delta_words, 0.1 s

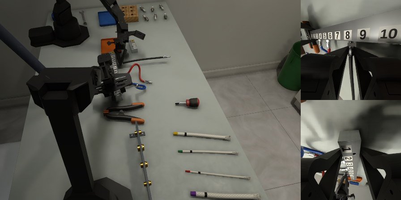R -134 650 598, 9 90 43, -97 18 -19, 30. L -134 645 775, 2 78 -62, -1 62 78, 10. Camera 672, 0 76 65, 100 0 0

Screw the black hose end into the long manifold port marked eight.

R right 0 close 4 L right 0 tipnear 8 cw 1 tipright 2 close 4
